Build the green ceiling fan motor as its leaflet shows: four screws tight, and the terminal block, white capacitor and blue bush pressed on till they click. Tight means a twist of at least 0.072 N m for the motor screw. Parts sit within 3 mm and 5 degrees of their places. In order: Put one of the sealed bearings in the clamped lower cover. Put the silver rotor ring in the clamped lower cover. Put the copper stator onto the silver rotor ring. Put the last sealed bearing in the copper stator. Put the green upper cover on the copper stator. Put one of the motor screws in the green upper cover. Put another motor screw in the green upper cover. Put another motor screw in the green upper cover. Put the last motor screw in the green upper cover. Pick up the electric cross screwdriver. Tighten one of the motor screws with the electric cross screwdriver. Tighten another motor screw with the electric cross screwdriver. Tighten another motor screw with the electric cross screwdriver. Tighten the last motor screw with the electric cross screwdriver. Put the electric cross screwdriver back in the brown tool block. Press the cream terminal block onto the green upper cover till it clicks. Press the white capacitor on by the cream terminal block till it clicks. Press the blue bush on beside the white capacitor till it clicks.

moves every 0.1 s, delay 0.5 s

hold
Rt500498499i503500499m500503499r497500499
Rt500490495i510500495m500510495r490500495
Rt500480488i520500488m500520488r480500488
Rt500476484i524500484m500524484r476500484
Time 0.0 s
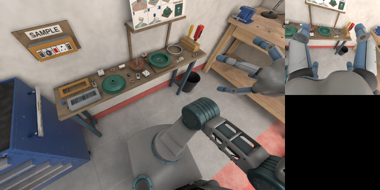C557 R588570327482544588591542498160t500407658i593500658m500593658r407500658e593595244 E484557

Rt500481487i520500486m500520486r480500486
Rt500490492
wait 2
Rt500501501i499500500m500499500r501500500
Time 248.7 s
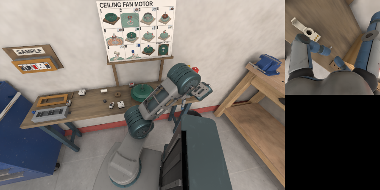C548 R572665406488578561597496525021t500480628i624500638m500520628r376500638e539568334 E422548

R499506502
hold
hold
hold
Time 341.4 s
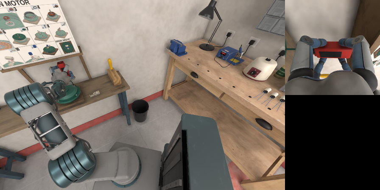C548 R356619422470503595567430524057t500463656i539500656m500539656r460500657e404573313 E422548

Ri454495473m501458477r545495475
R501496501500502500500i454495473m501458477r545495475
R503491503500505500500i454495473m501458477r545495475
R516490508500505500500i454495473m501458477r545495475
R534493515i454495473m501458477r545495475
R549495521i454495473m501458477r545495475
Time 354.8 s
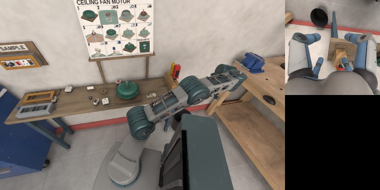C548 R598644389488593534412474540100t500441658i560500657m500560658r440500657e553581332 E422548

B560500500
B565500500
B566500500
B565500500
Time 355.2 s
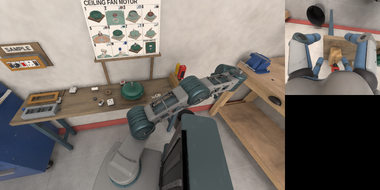C548 R597644389488593534412474540100t500441658i560500657m500560658r440500657e555581331 E422548

B563500500
B559500500
B552500500
B543500500
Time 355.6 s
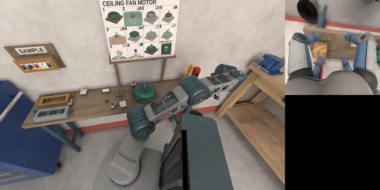C548 R597644389488593534412474540100t500441658i560500657m500560658r440500657e556581331 E422548

B533500500
B522500500
B511500500
hold
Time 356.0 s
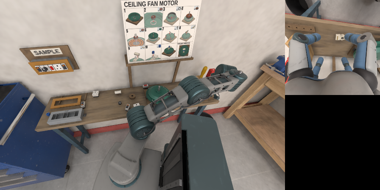C548 R598644389488593534412474540100t500441658i560500657m500560658r440500657e556581331 E422548

hold
hold
hold
R501508501499500500500t500508500i491500500m500492500r509500500
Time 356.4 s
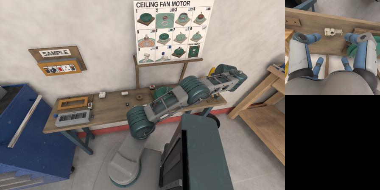C548 R598644389488593534412474540100t500441658i560500657m500560658r440500657e553581332 E422548

R502517502498501499500t500512500i488500500m500488500r512500500
R502521503t500512500i488500500m500488500r512500500
R502518503498500499500t500501500i498500500m500498500r502500500
R503514501t500509498i485500497m500486497r515500497
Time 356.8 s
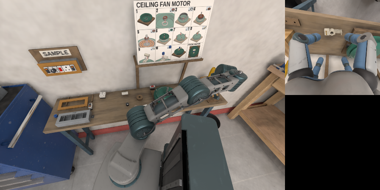C548 R598644389488593534412474540100t500441658i560500657m500560658r440500657e553581332 E422548

R501509501499500499500t500504500i496500500m500495500r505500500
R499505501t500511498i485500497m500484496r515500497
R500501500t500521494i471500490m500470489r529500490
Rt500498501i503500501m500503501r497500501
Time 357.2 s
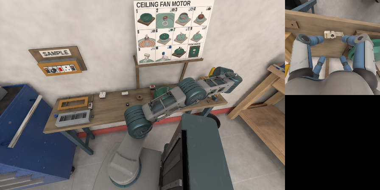C548 R598651390489594532412476541078t500452658i549500657m500549658r451500657e552585334 E422548

hold
hold
Rr491500502
hold
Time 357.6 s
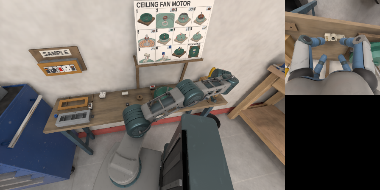C548 R599654391490595531412477541059t500460656i539500656m500538656r462500656e551589335 E422548

hold
R499504501496500499500t500506500i496500500m500495500r505500500
R498508502491500499500r505500500
R497513504486500499500t500506500i496500500m500495500r505500500
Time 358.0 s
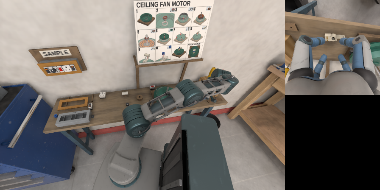C548 R599654390490595531412477541067t500456658i543500657m500542657r458500657e551589335 E422548

R498516504483499499500i496500500m500497500r503500500
R497517503482499499500t500505498i493500498m500493498r507500498
R497517504484500499500t500500499i498500500m500499500r501500500
R498518503489500499500t500499500
R499519501i501500501
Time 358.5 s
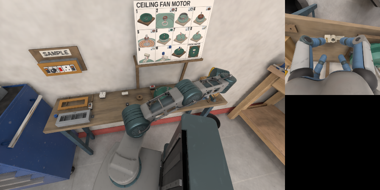C548 R598656391490596525412480542062t500460658i542500657m500541658r459500657e551590338 E422548

R500516500498500499500
R500511500
hold
R500502500
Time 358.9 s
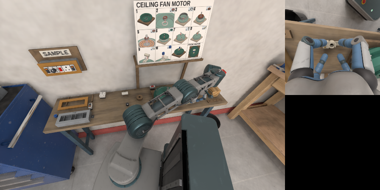C548 R597663391491600502411491545052t500465657i536500656m500535657r464500657e551598346 E422548

hold
hold
Rt500511500i489500500m500488500r511500500
hold
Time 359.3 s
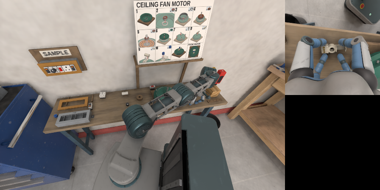C548 R597669391491600497411494545056t500462657i538500657m500537657r463500657e551606349 E422548

Rt500512500i488500500m500488500r512500500
Rt500499500i488500500m500487500r499500500
Ri488500500m500489500
Rt500508497i495500497m500494497r510500496
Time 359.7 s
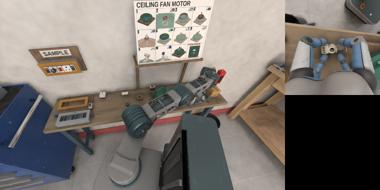C548 R597669392492600497411494545056t500463657i538500657m500537657r463500657e551607349 E422548

Rt500515495i490500493m500489493r520500493
Rt500520492i483500488m500483488r527500488
Rt500517493i483500490m500482489r525500489
Ri485499492
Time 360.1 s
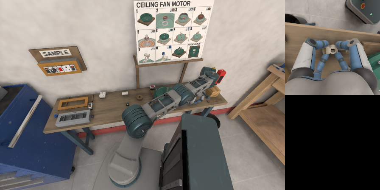C548 R597669392492600497411494545034t500471658i525500657m500524658r469500658e551607349 E422548

Ri485499492m500483491r524499489
Ri485499492r524499489
hold
hold
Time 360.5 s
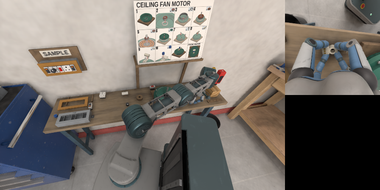C548 R597669392492600497411494545030t500472657i521500656m500521656r470500657e551607349 E422548

R499490500i486499492m499484491r524499489
R499476500i486499492m499484491r524499489
R498461500501502500500i486499493m499484492r525499489
R494456499503506500500t500512496i493498497m499490496r518498493
R486462501506513499500i493498497m499490496r518498493
R479474501508520499500t500513495i491498496m499489495r520498492
R473482503510525499500i491498496m499489494r520498492
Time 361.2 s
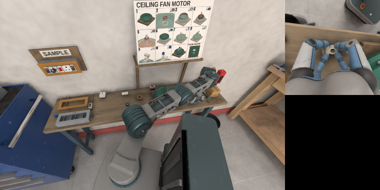C548 R597668391492600497411494545030t500472657i520500655m500521656r470500657e551606349 E422548

R471485502512528499500t500515494i489498495m499486493r522498491
R470486501512529499500t500517493i487498493m499484492r524498489
R470487501512530499500i486498493m499484492r525498489
R470487502510530500500i486498493m499484492r525498489
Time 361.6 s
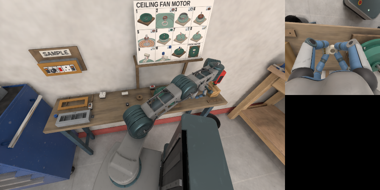C548 R595652392493600502416493553031t500472658i521500655m500521656r470500657e547589346 E422548

R468487502508530501500t500517492i486498493m498484491r525498488
R468487503504531504500i486498493m498484491r525498488
R468488504500531507500i486497494m498484492r525497489
R469489505497530510500i486497493m498484492r525497488
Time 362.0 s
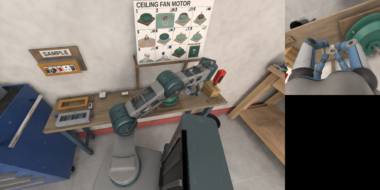C548 R583646394499598521442483579030t500472658i521500655m500521656r470500657e527581341 E422548

R469491505495529511500i487497493m498484492r525497488
R469491504494528512500i487497493m498484492r525497488
R471491504494526512500i487497494m498484492r525497488
R475492504495523511500i487497494m498484492r525497488
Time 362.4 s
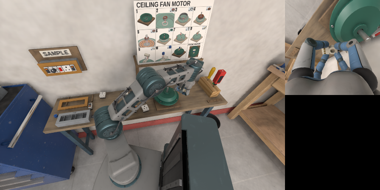C548 R571640395509595531481471594030t500472657i521500655m500521656r470500657e507573336 E422548

R480494503496519509500i487497494m498484492r525497488
R485498503496514506500i487497494m498484492r525497488
R491501503495509504500i487497494m498485493r525497488
R495503504495504502500i487497494m498485493r525497488
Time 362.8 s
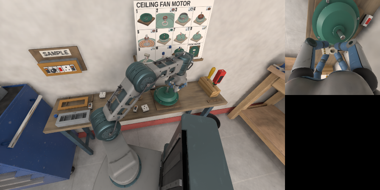C548 R557636396506597522526477594030t500472657i520500655m500521656r470500657e498568338 E422548

R499503503496501500500t500515494i491497496m498488495r522497490
R499502502t500513495i494497498m498492496r519497492
R499501501499499500500i494497498m498492496r519497492
Ri494497498m498491496r519497492
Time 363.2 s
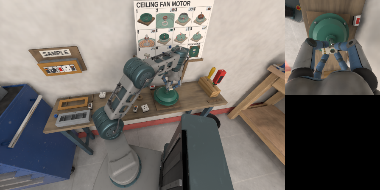C548 R548634398499599515554488583030t500472657i521500655m500521656r470500657e497565340 E422548

Ri494497497m498491496r519497492
Ri494497497m498491496r520497491
Ri494497497m498491496r520497491
Ri494497498m498492497r519497492
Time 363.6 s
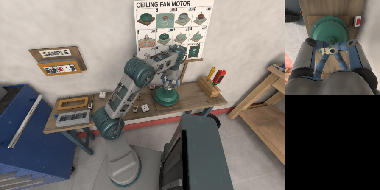C548 R547635399498600510557493582030t500472657i521500655m500521656r470500657e497567343 E422548

Ri494497498m498492497r519497492
Ri494497498m498492497r519497492
Ri494497497m498491496r519497491
Ri494496497m498491496r520497491
R500500499i494496497m498492496r520497491
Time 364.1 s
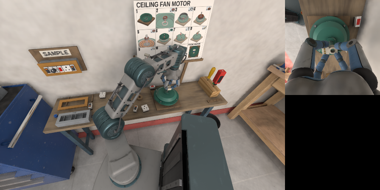C548 R547635399498600509557494582031t500472657i521500656m500521656r470500657e497567343 E422548

R499502498499501500500i494496497m498492496r520496491
R499504498499502500500i494496498m498492497r520496492
R499505499i494496498m498492497r520496492
R500505500i495496498m498492497r520496492
R500505500i494496497m498492496r520496491
Rt500514494i493496497m498491496r521496491
